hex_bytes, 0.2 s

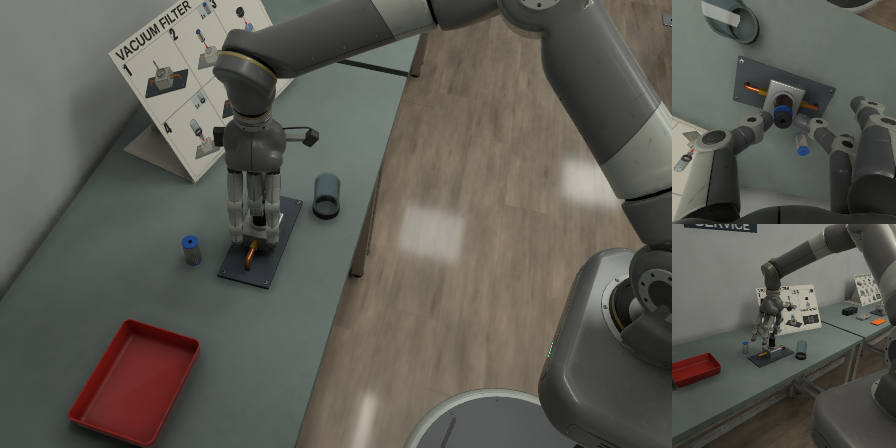R -96 804 704, 0 100 0, 0 0 -100, 27, tips 0 -27 175, 30 95 176, 0 23 177, -30 96 176. Camera 936, 4 78 62, 100 -5 0

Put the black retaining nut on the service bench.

7F27F67F67FD802CC3CED80080680D8009037728008178098008EF772
